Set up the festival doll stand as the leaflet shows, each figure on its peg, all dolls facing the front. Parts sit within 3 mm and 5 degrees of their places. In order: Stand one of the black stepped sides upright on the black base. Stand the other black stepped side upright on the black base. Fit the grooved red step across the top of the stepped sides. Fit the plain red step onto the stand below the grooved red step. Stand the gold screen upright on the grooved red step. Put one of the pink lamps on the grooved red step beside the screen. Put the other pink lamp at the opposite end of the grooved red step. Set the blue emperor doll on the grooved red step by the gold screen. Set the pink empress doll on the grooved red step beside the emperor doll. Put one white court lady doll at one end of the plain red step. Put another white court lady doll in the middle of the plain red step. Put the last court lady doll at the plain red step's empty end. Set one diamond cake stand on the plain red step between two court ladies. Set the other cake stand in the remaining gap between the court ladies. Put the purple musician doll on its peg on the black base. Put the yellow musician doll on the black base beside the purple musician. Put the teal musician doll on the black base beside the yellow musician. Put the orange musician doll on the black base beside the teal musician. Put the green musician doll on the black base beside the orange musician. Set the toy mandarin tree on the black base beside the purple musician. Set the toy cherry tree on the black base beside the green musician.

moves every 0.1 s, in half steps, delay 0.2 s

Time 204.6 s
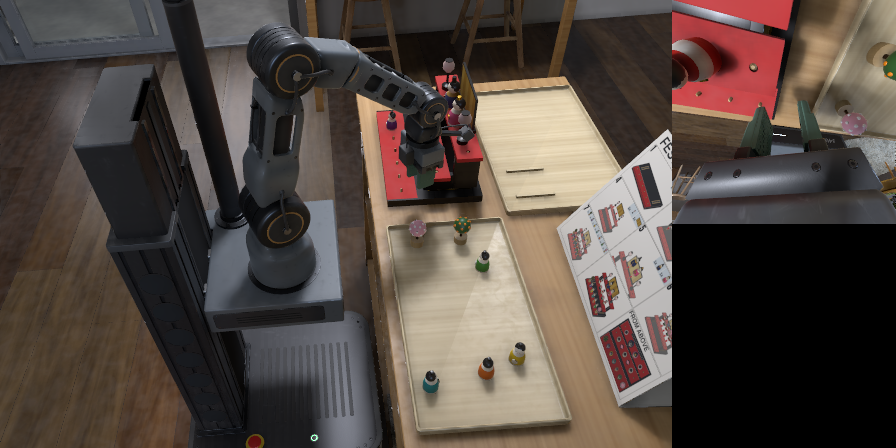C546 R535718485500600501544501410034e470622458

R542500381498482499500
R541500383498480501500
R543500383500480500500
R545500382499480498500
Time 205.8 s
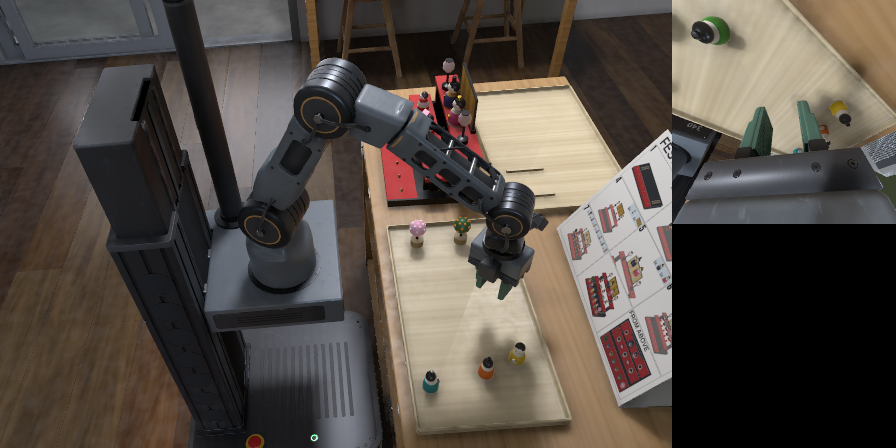C546 R561718409500600500578501437034e492630438

R525500417499488498500
R519500441498490501500
R512500468498494501500
R505500486
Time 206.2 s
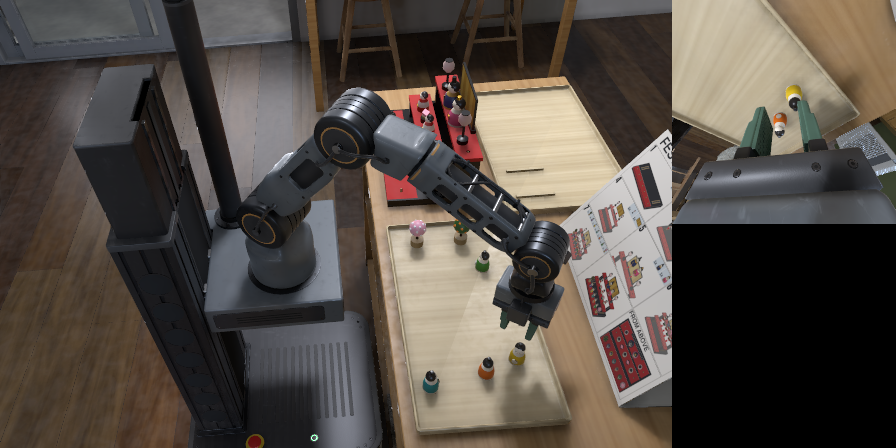C546 R566718391500600501584500445034e497635430

R501502496
hold
hold
hold
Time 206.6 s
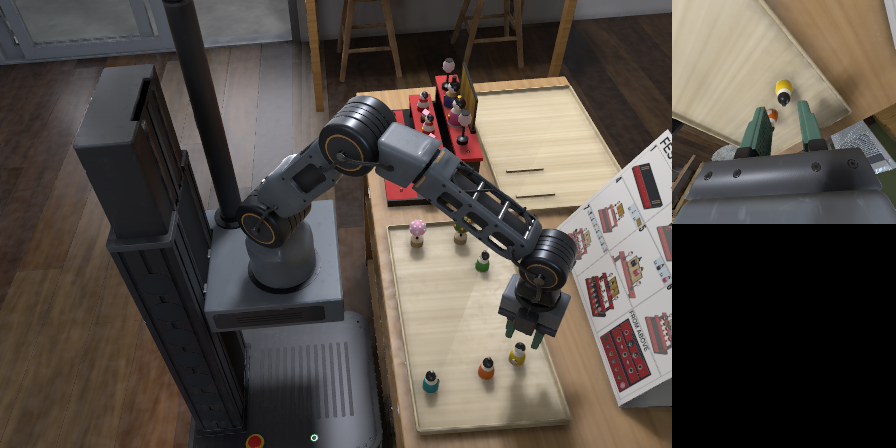C546 R567718388500600500584500446034e499637428

hold
R500504500
R499510498500502500500
R499524498500506500500
R499536498500506500500
R498544501
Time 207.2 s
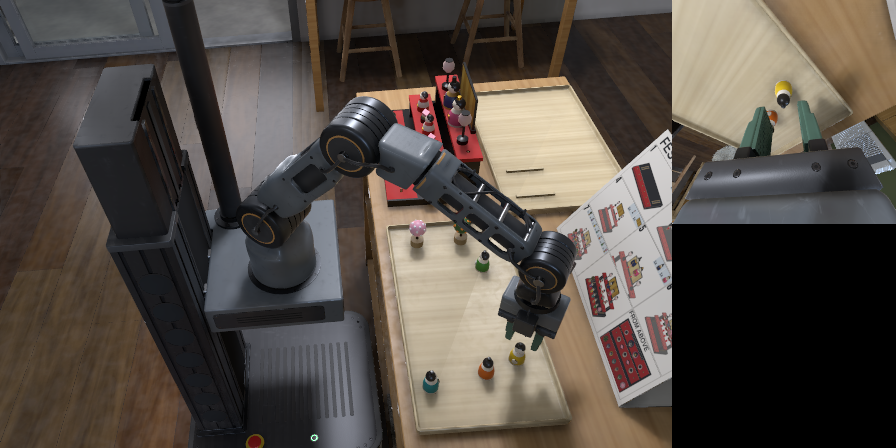C546 R567721388500600500583500445034e500638427

R498544501
R500530500
R500518500500502500478
hold
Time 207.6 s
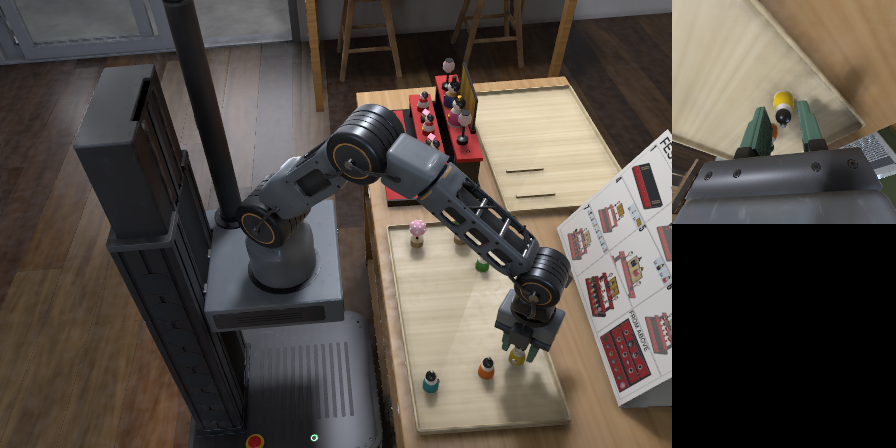C546 R567729388500600500583500444034e502640426

R500502500500500500500
hold
hold
hold
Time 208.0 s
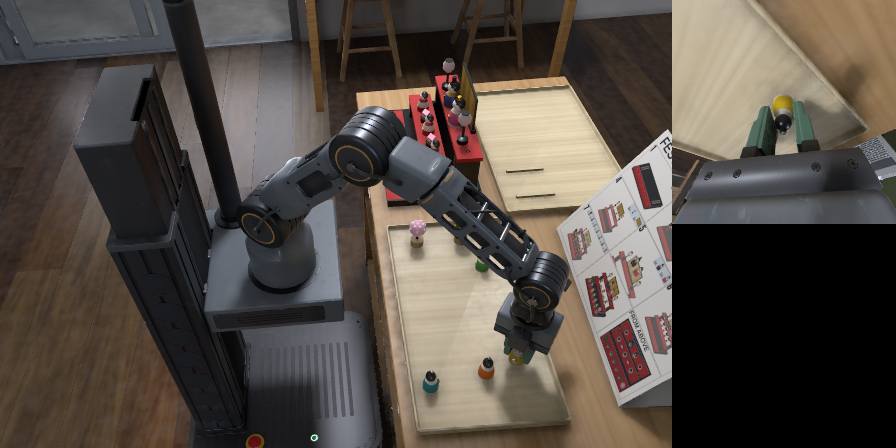C546 R567731388500600500582500443018e502641426

R500498500
R499490502500500500493
R498480509500502500504
R493476529500504500500
R485476552500508500500
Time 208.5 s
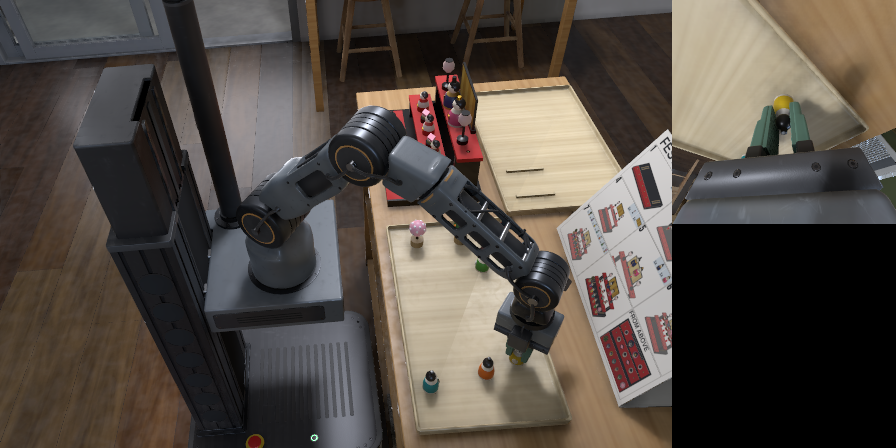C546 R567730388500600500582500443017e502641426

R476474579500514500500
R469476600500518500500
R462476614500518500500
R458476619502520501500
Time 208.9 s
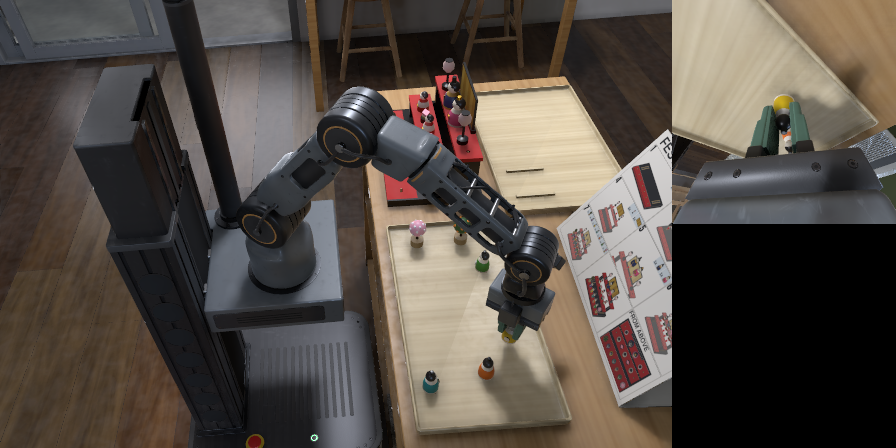C546 R563724399500600500578500438017e497634433

R456478622502520501500
R456478620500520500500
R456478620500520500500
R454478620502520501500
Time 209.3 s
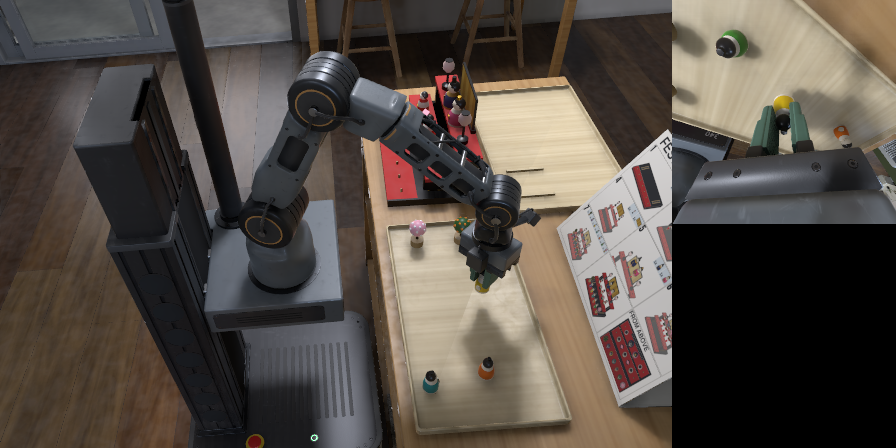C546 R553719428500600499567499426017e481624447

R454482620502520501500
R456484620502522499500
R458488621502522499500
R458494621501520502500
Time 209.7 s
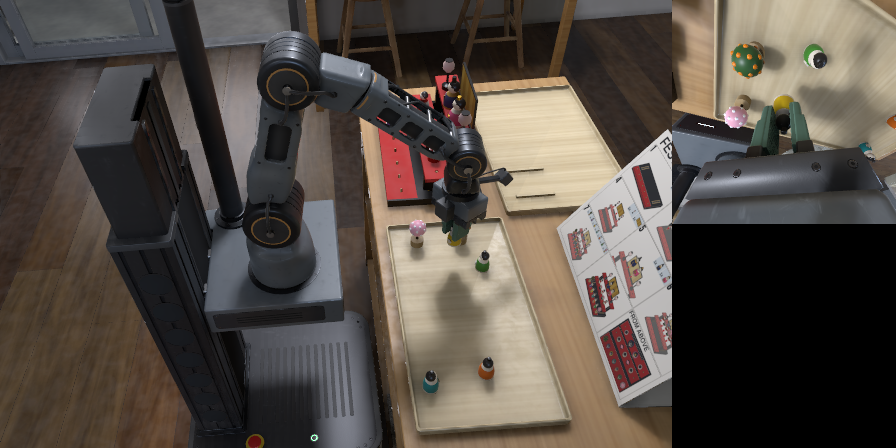C546 R544715451500600499556499417017e472622452

R458502621501520502500
R461508622502520501500
R465512623502520499500
R467514625502520499500
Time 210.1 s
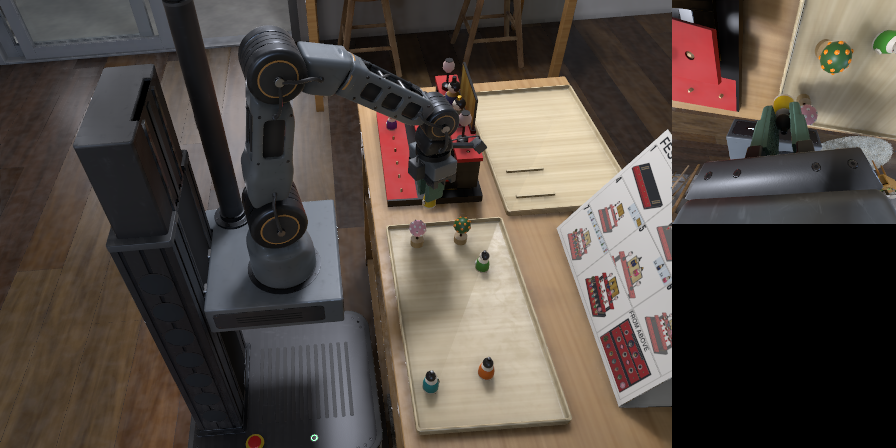C546 R535714478500600499542499409017e466621456

R470514626502520501500
R474514627502522501500
R479514628502522499500
R483514629502520499500
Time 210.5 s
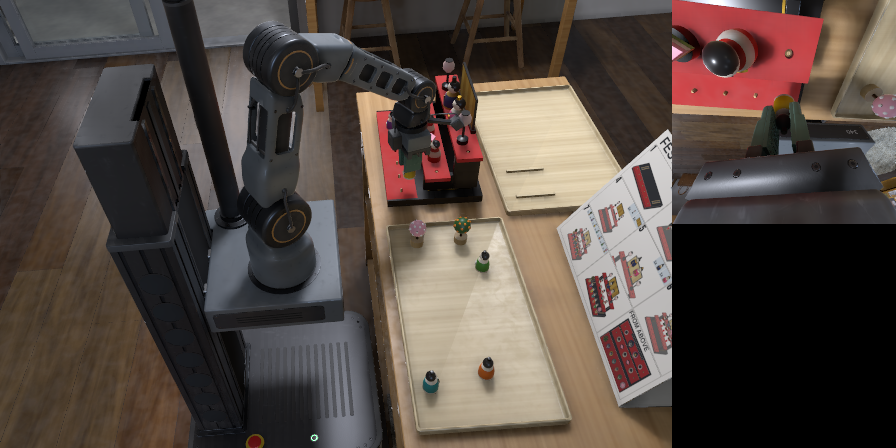C546 R526717508500600500526500403017e471623465

R489516627500520500500
R493516620500520500500
R496514600502516499500
R500514577502512501500
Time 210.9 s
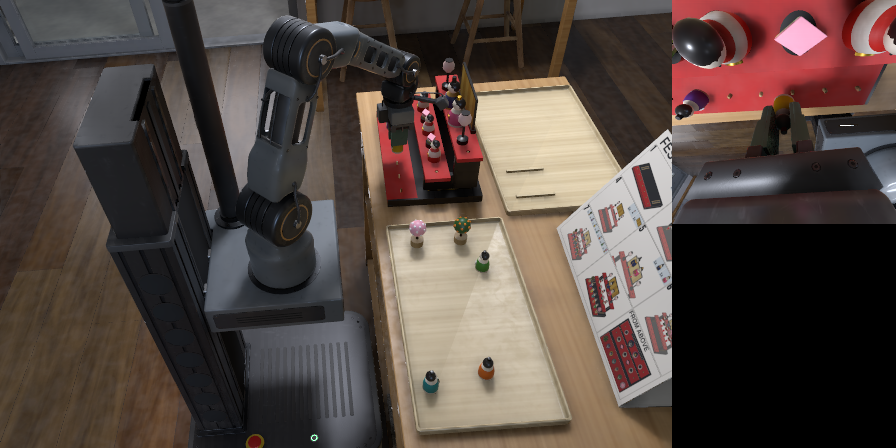C546 R523719533500600499512499401017e476627477

R502512547
R502510524502502499500
hold
hold
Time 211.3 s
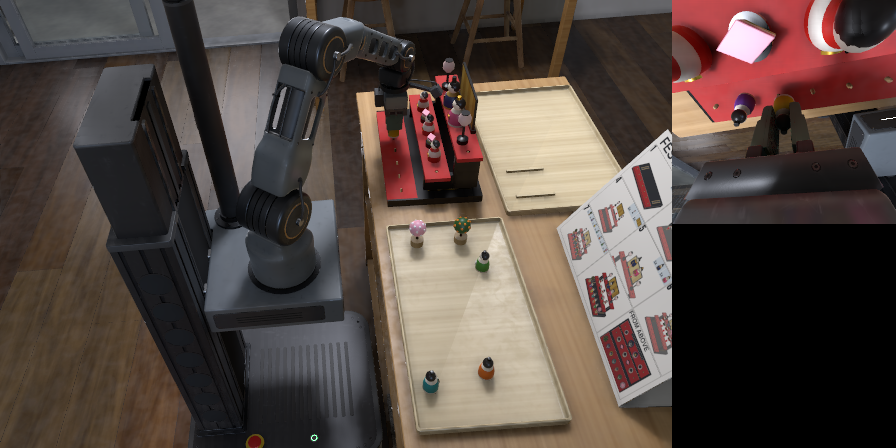C546 R523723550500600500503500400017e481633489

hold
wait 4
R500502500
hold
R500504500
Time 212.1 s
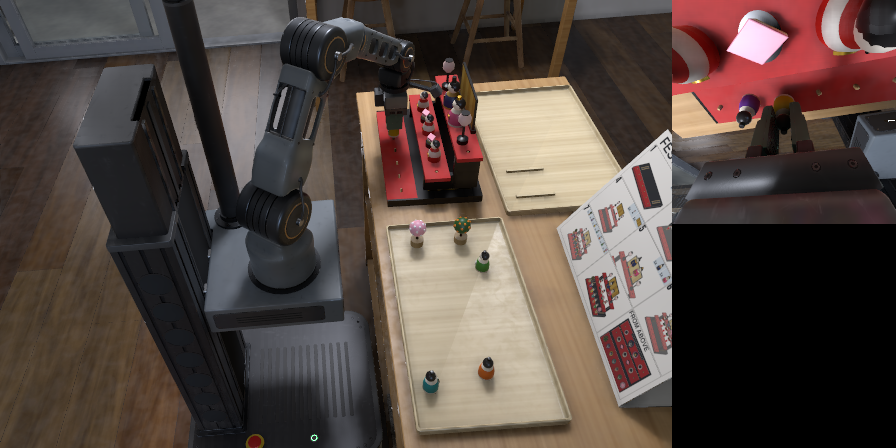C546 R523723551500600500503500400017e481633489

R500504500
R500506500502500499500
R500506500
R500508500
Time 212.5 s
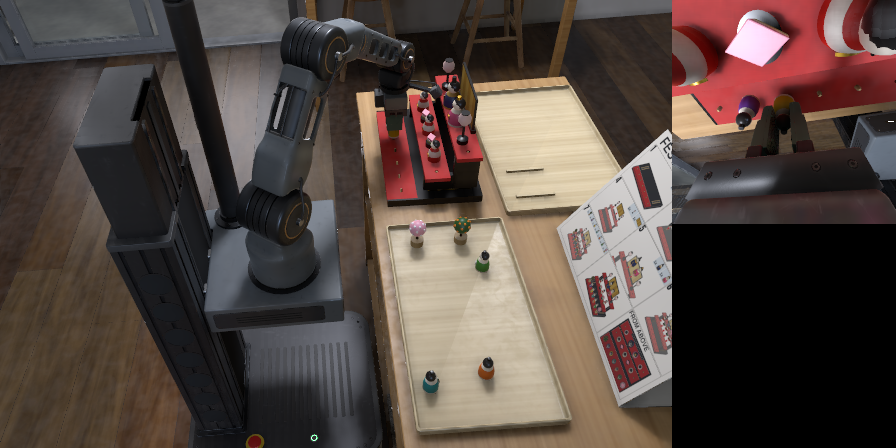C546 R523724551500600500503500400017e481634489

R500508500
R500508500
R499508498
R500508500
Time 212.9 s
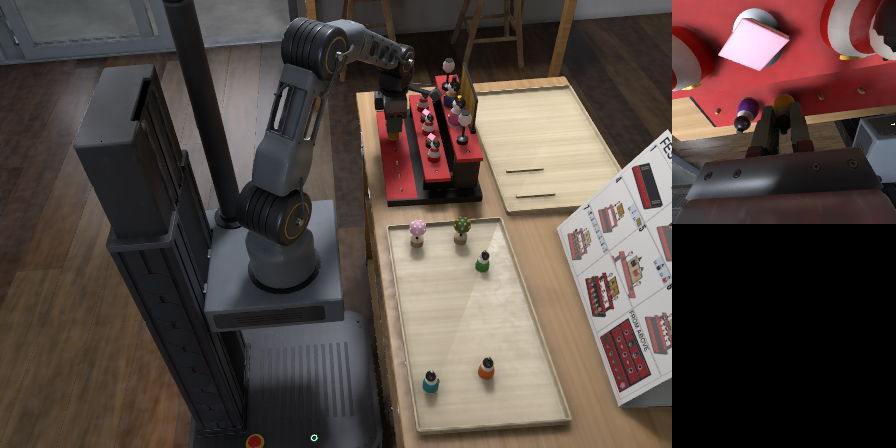C546 R523726551500600501503501400017e481634489

R500508500
hold
hold
R500502500500500500510
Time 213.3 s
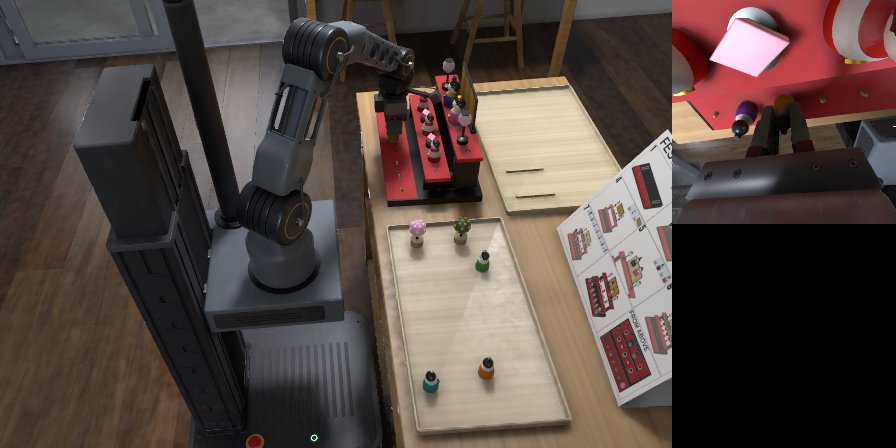C546 R523727551500600501503501400017e481634490

R500502500500500500508
hold
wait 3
R500498500
R500486500
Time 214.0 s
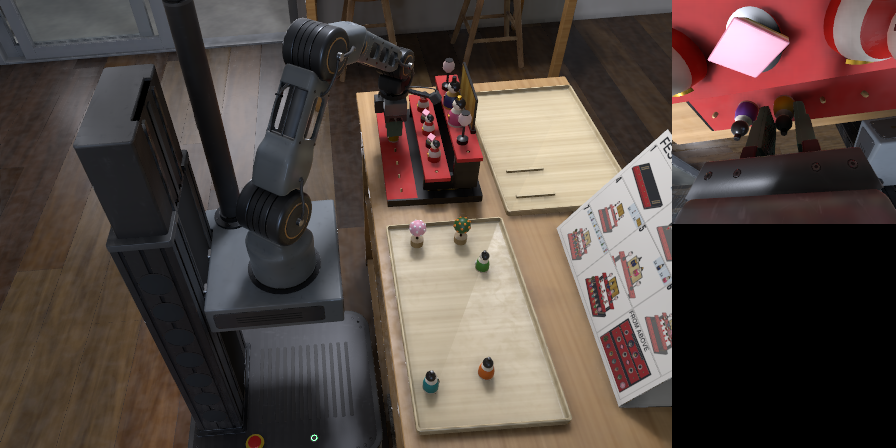C546 R523728551500600501503501400025e481635490

R499470498500502500500
R499462488500506500500
R501462473500512500500
R502470446500524500500
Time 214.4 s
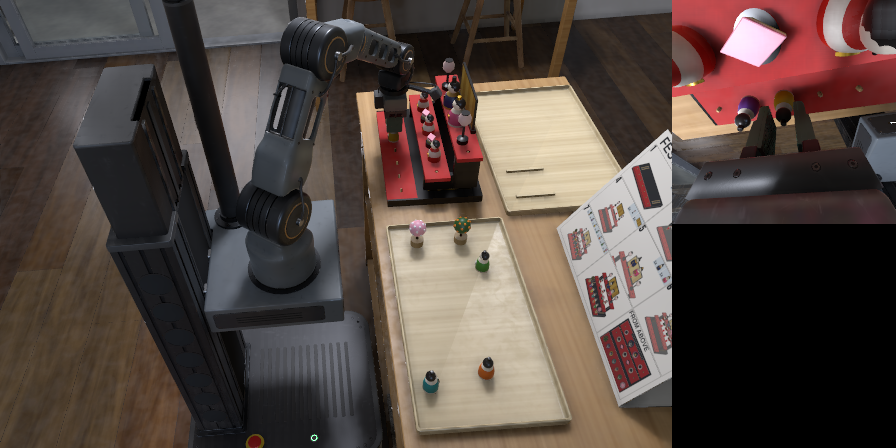C546 R522722550500600501501501400025e480633487

R501480419499536502500
R503488396499546502500
R503494381500554500509
R501496373500556500500
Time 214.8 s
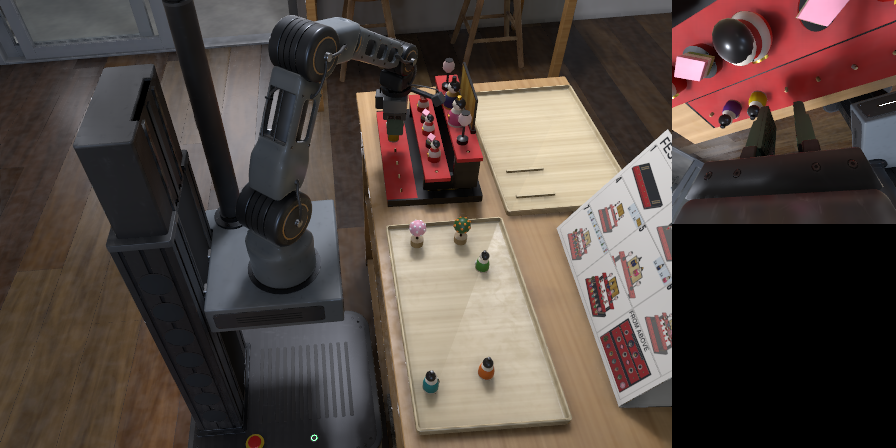C546 R523717533500600501475501403025e476626476

R501498371498558501500
R503500373498558501500
R503500373498556501500
R503502373498558501500
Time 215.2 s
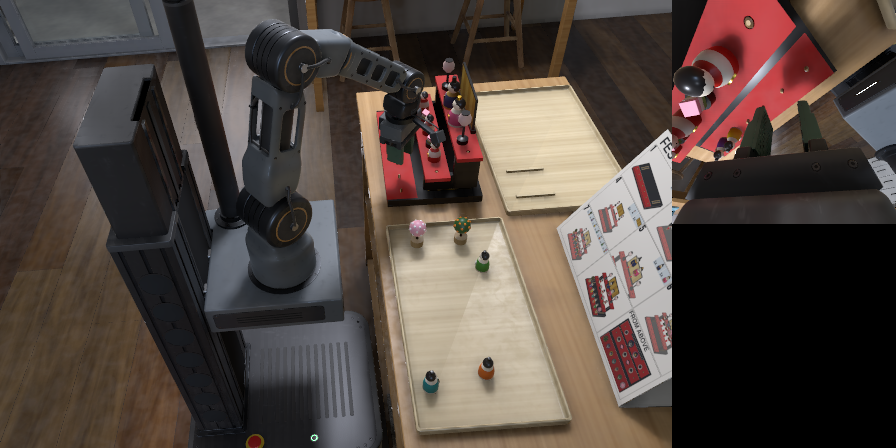C546 R523717505500600502436501423034e467621461

R503502373498558501500
R503500373498556501500
R502500371498558501500
R502502371498558501500
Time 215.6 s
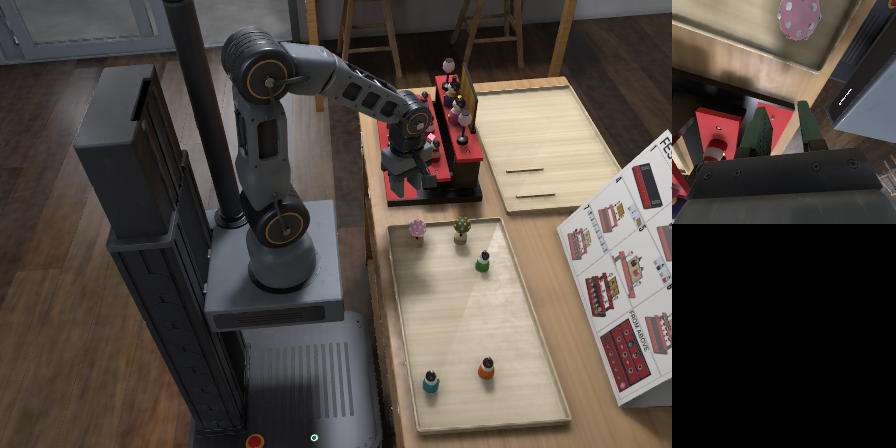C546 R524717481500600502412501452034e460620454

R503502373496558501500
R503500373496556501500
R503500373498556501500
R502502371498558501500
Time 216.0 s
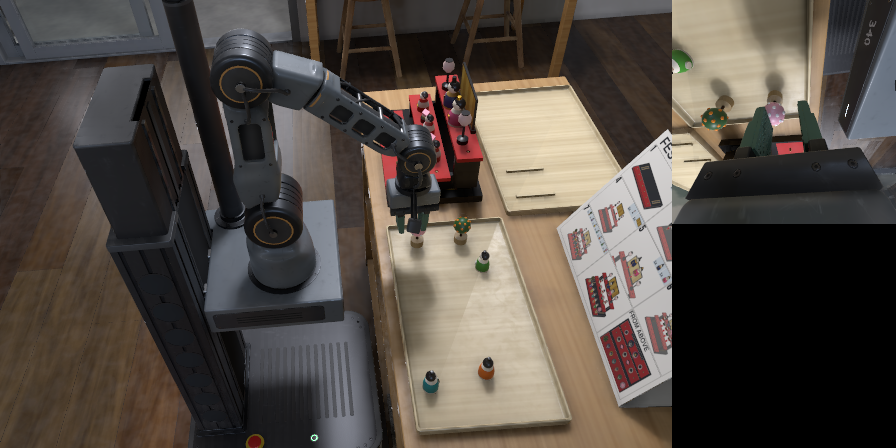C546 R524717453500600501400500495034e454620452

R504502370498558501500
R504502370496556501500
R504500370496556501500
R505500372498558501500
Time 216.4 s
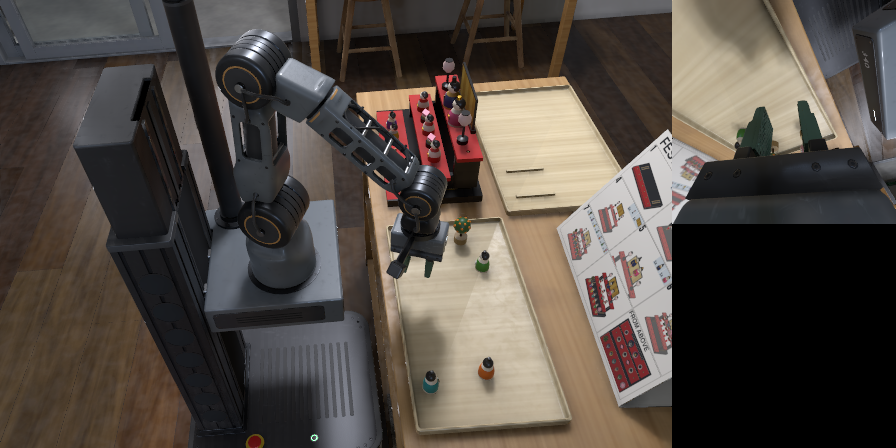C546 R525718421500600501409499542034e462620450

R503502373498558501500
R503502373498556501500
R505502379498552501500
R504502400498542501500
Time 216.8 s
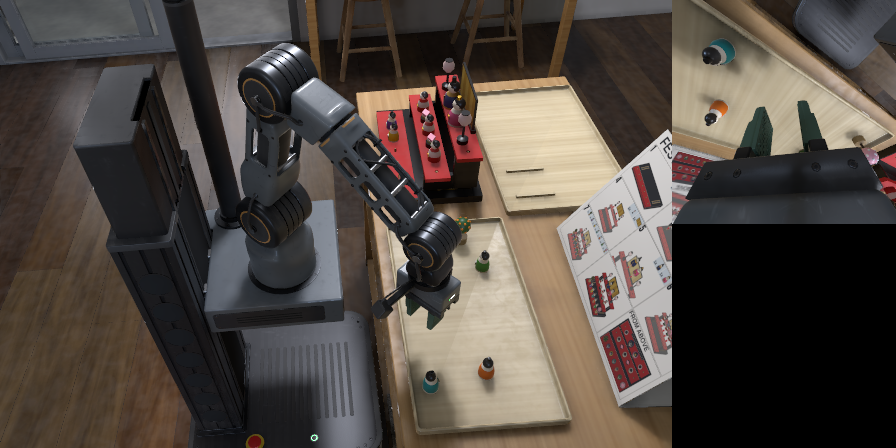C546 R525718397500600501432499573034e469622443

R502502425496532501500
R502502454498520501500
R503502479498510499500
R502500491
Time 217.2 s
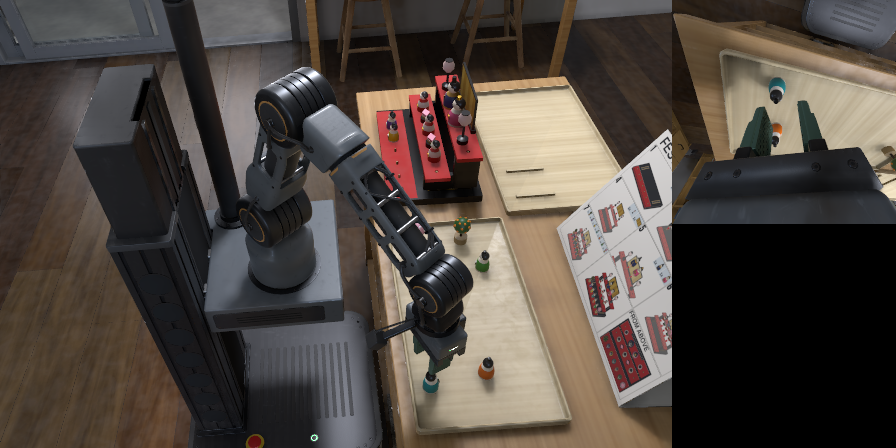C546 R526718377500600500456499590034e476626432

hold
hold
hold
hold
R500504500500502500500
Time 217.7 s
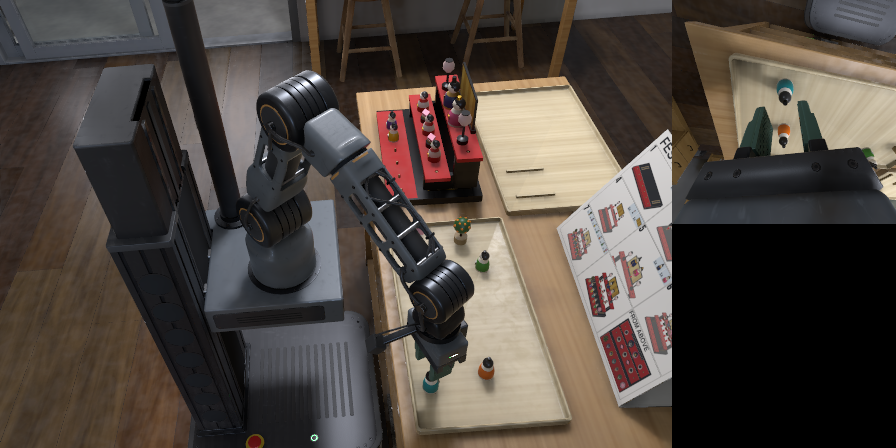C546 R526718376500600500459501591034e477626430

R500510500
R502524499500504500500
R502536499
R500544500501502502500
R500544500
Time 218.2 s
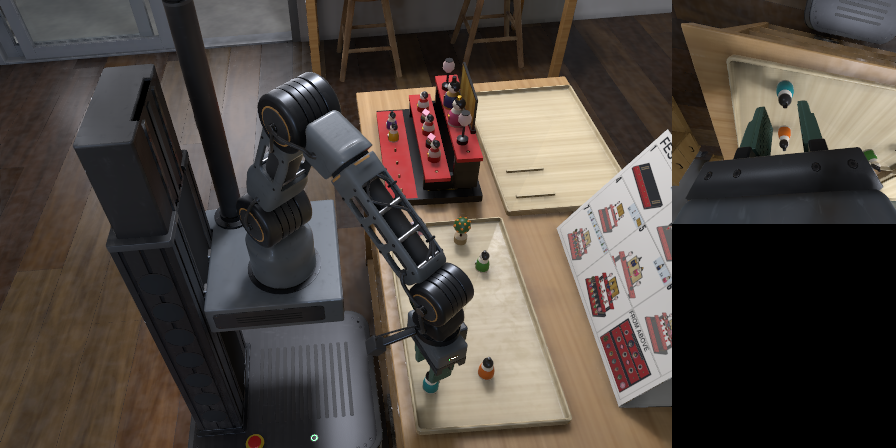C546 R526722376500600500461500592034e478627428

R500532500
R500516500499500498478
R500506500
hold
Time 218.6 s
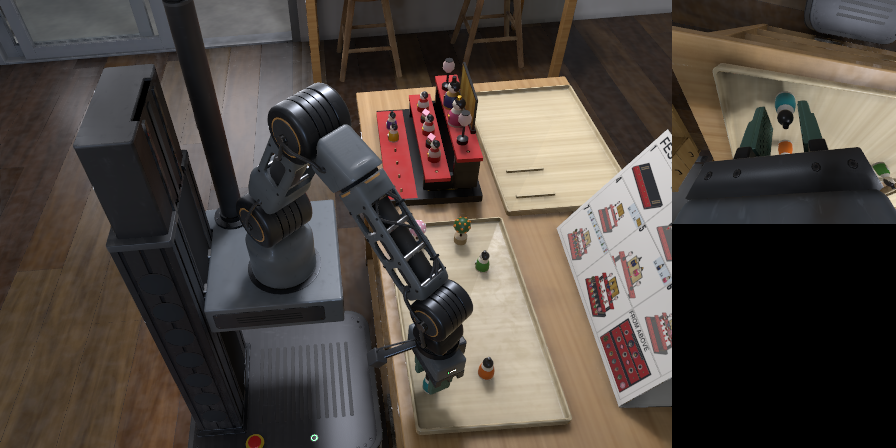C546 R526730375499600500461500592034e481629426

hold
hold
hold
hold
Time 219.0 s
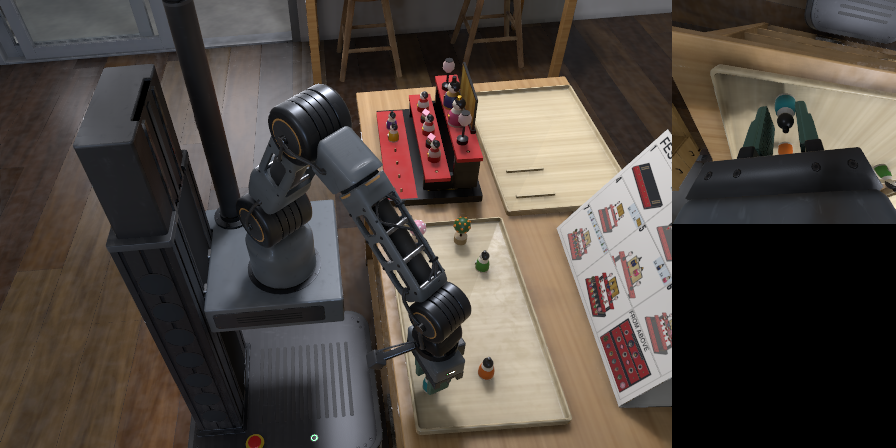C546 R526730375500600500461500592024e481629425

hold
R500498500500500500493
R499490502500500500504
R498482509500496500500
R499480527501486502500
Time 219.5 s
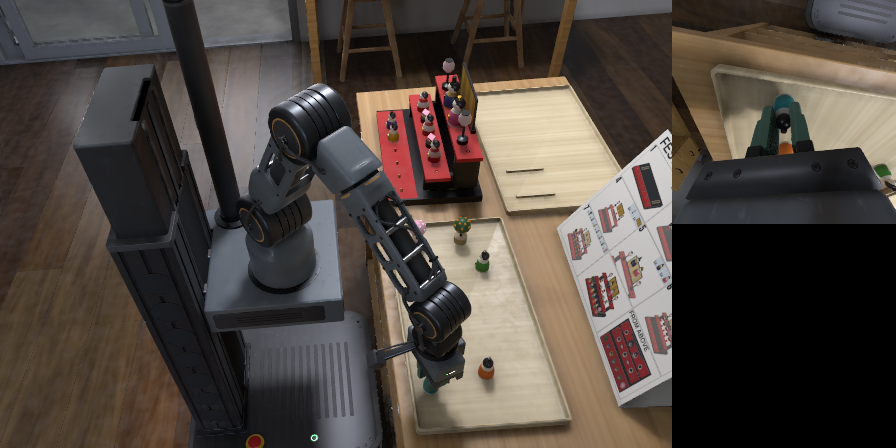C546 R526730375500600500462500592017e481629425

R499482550501476502500
R496486578502462499500
R494488601502452499500
R492488616500444500500
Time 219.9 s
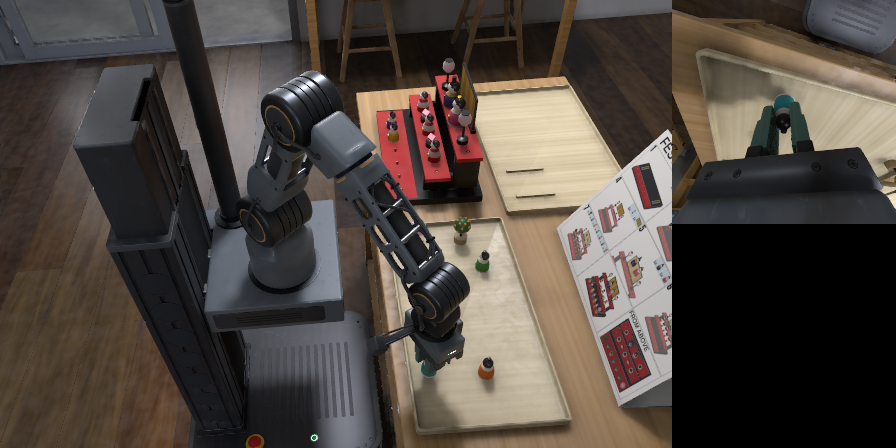C546 R526726384500600500449500586017e478627430

R490488623500440500500
R486490624502440499500
R485490622502440501500
R486490624502438501500
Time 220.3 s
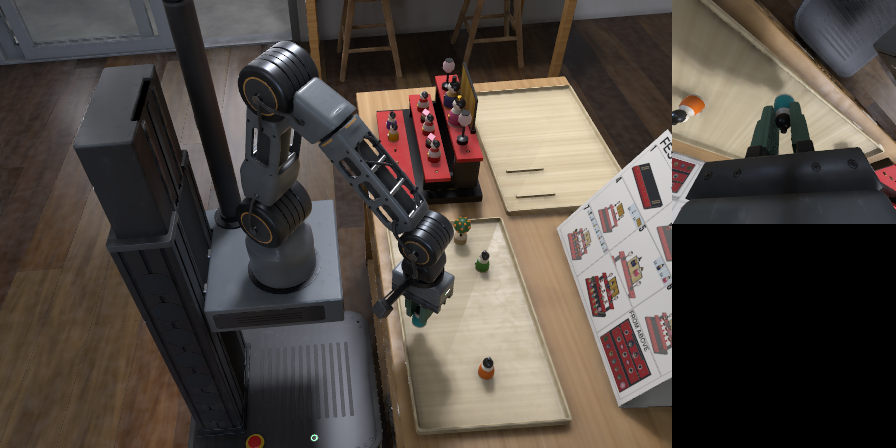C546 R524723409500600499418501557017e469622444

R486490624502440499500
R484490624502440499500
R484492624502438501500
R486494624502438501500
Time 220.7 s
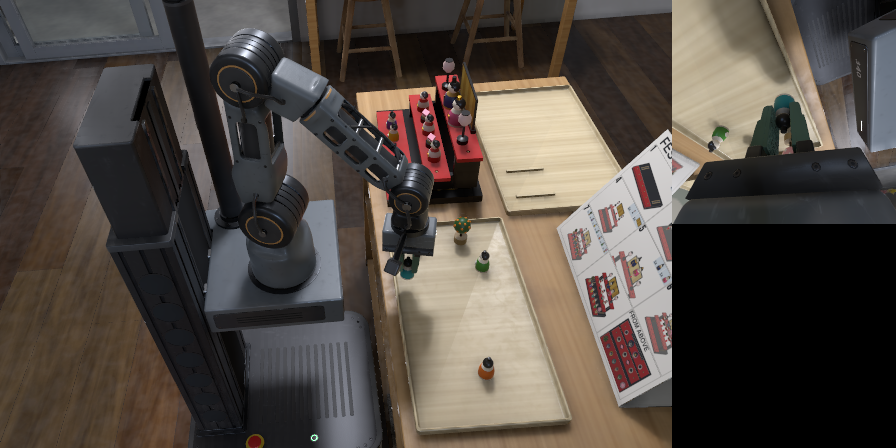C546 R520721437500600499401501514017e456620452

R488494623502440501500
R490496625502440499500
R493498626502440499500
R496502625502438501500
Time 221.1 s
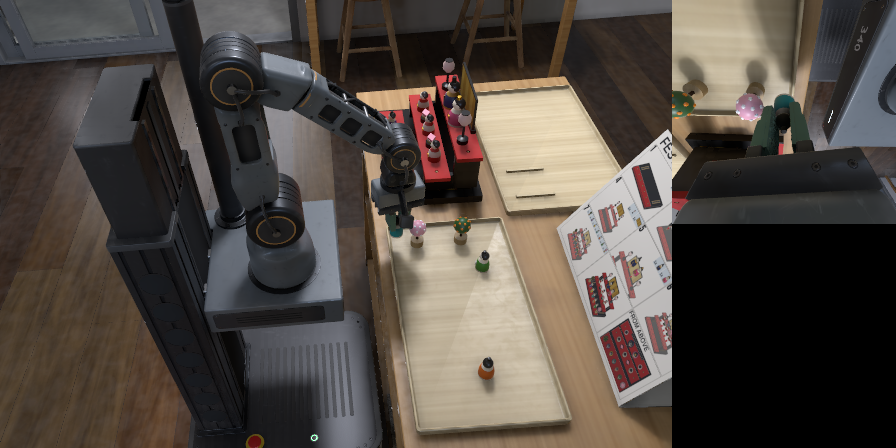C546 R517720464500600499405500468017e450620451

R498504625502438501500
R503504626502440501500
R505504627502440501500
R512504627502440501500
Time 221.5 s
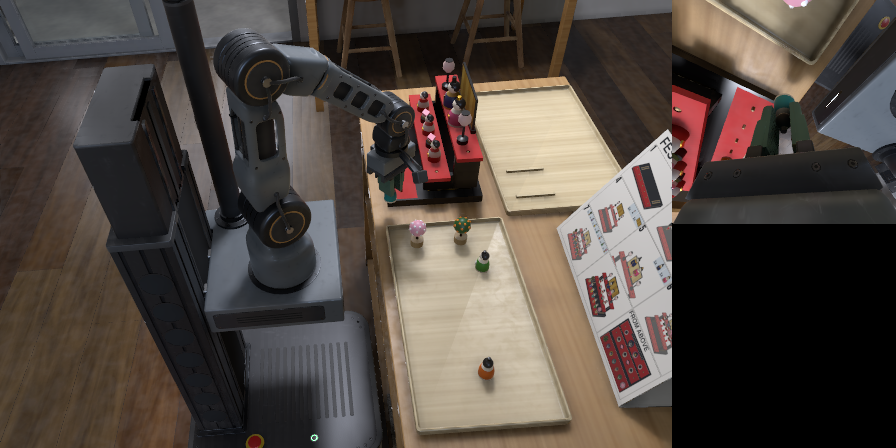C546 R516720494500600499434499425017e461620456

R515504626502440499500
R518506621502440499500
R521506615502444499500
R521506594502454499500
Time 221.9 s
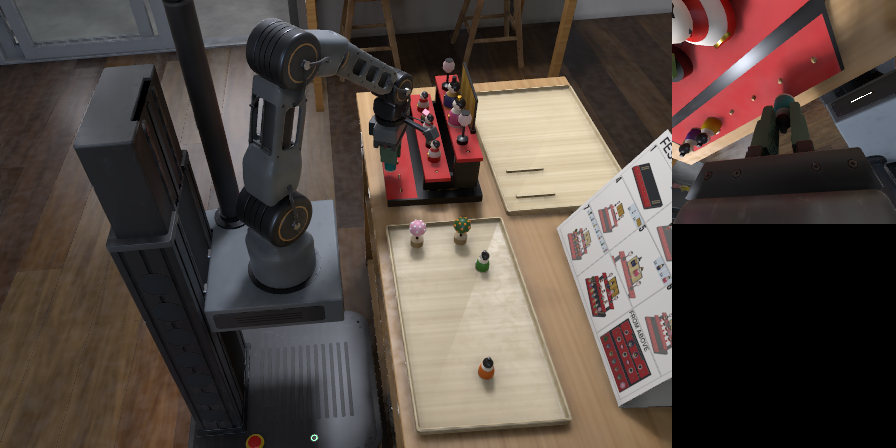C546 R518721518500600499468499405017e470623466

R519508570502466499500
R513506542502480501500
R508504521501490502500
R504502507500496500500
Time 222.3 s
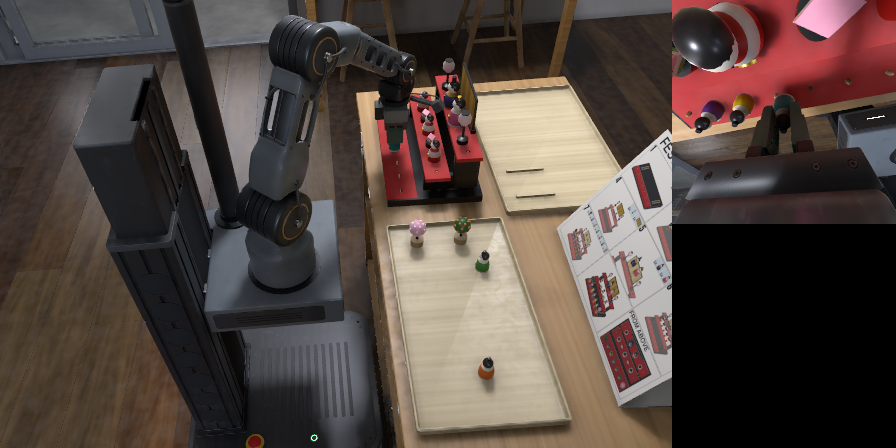C546 R522723537500600500499500400017e477628479

hold
hold
hold
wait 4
R500502500502500499500
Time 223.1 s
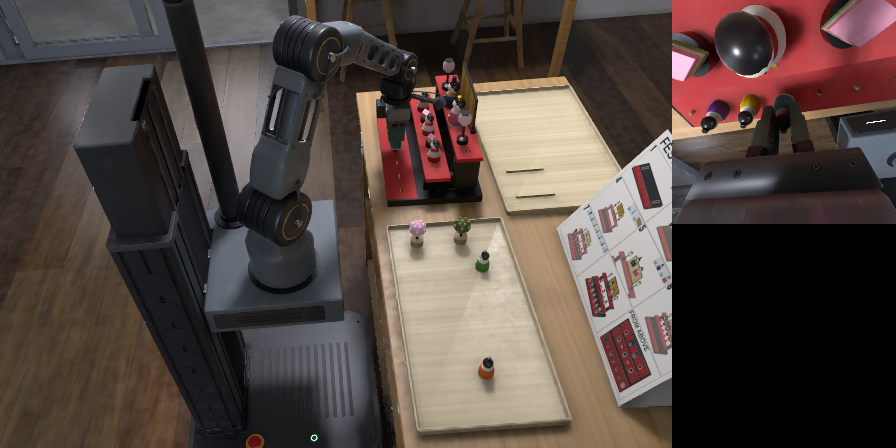C546 R523723538500600500502500400017e479629481

R499504498504500499500
R499504498
R500504500502500501500
R500508500
R500508500
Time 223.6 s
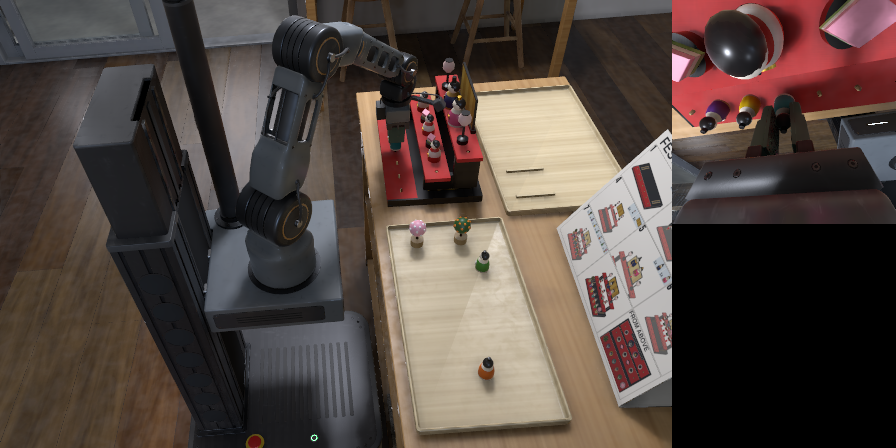C546 R523724538500600502502502400017e479629481

R498508501
R500508500
R500508500
R500508500
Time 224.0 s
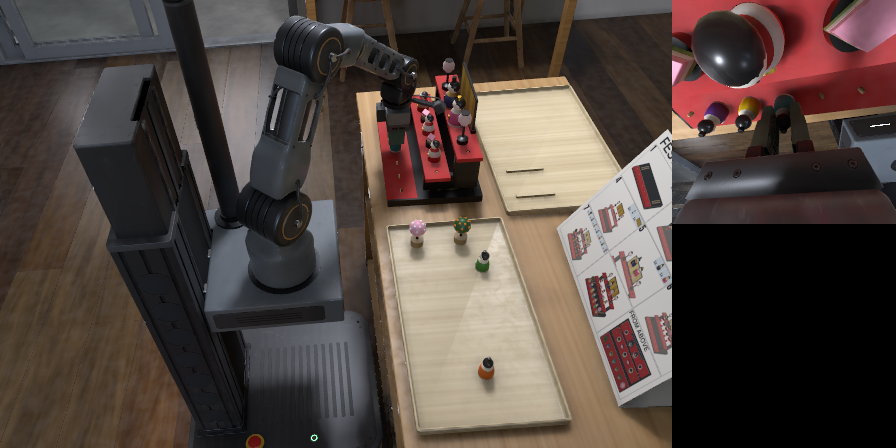C546 R523726538499600503502503400017e479630482

R500508500
hold
R499504498
hold
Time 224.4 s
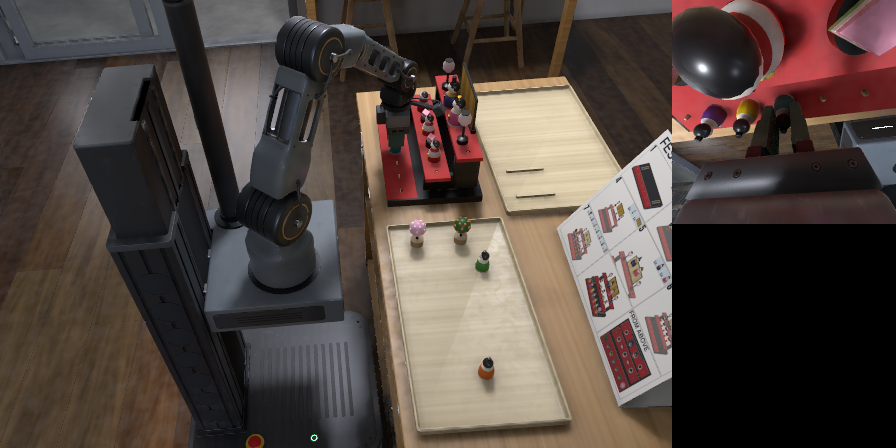C546 R523727538500600503502503400017e480630482

hold
R500500500
hold
hold
hold
R500500500500500500510
R500500500500500500508
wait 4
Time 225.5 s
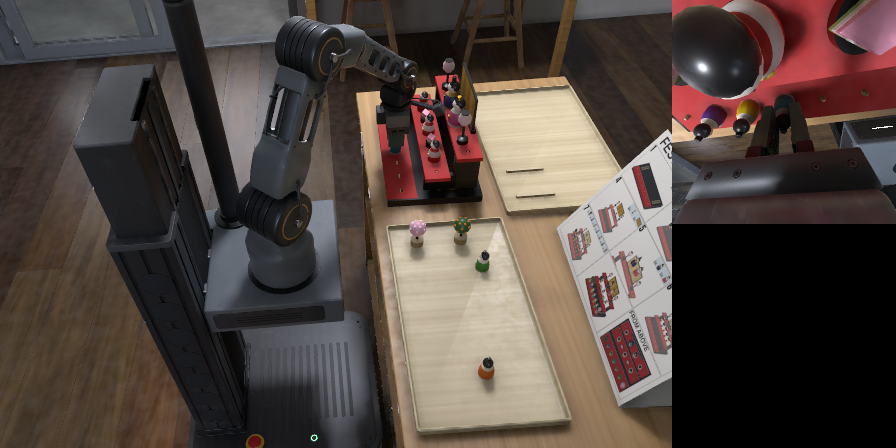C546 R523727538500600503502503400025e479630482

R500496500
R499486498
R500474494500502500500
R503468487500506500500
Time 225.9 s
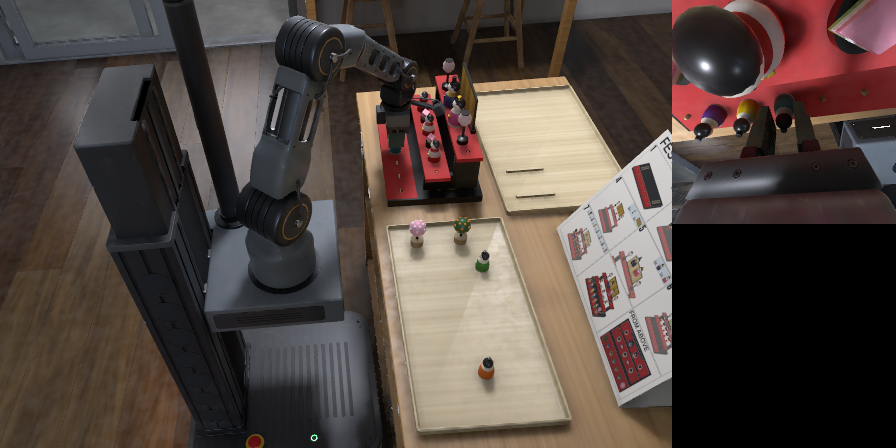C546 R523726538500600503502503400025e479629481

R506472469500512500500
R511478441500524500500
R516482415500534500500
R519486393498542501500
